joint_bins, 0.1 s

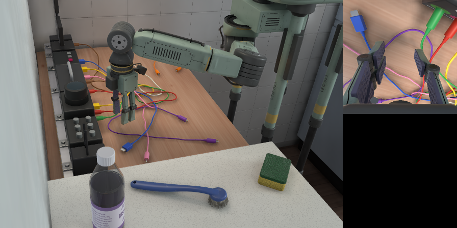R joints -69 104 79 90 -104 -100 -46, 719 208 73, 0 0 -100, 39 -92 0, 47. Torso joints 577. Base. Camera 930 1130 714, -31 -77 -56, -94 33 7

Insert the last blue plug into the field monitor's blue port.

125 127 129 120 130 127 137 100 128 128 128 128
